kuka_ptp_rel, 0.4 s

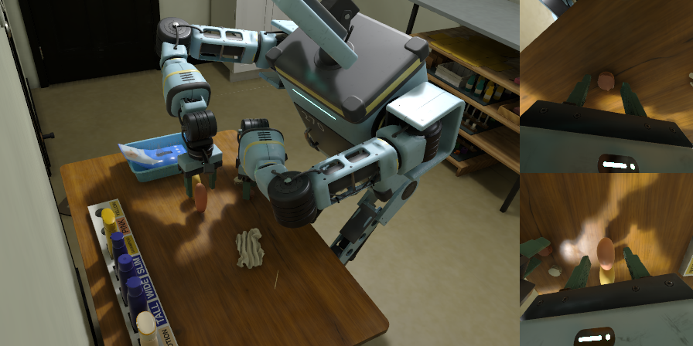R joints 133 29 -113 113 92 -70 -8, 452 -108 786, 0 0 -100, 100 -1 0, 60. L joints 108 -3 -100 110 72 -87 63, 296 -87 731, 1 0 -100, 78 62 0, 55. Torso joints 322. Base. Camera 899 719 1598, -48 -61 -62, -82 57 7

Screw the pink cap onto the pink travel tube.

R: PTP_REL {A1 -3.97, A2 -0.85, A3 -1.76, A4 -1.67, A5 -4.08, A6 2.31, A7 0.51}
R: GRIP(28.8)
L: PTP_REL {A1 -1.06, A2 -0.30, A3 -1.12, A4 -1.38, A5 -0.89, A6 0.72, A7 -0.66}
L: GRIP(0.3)
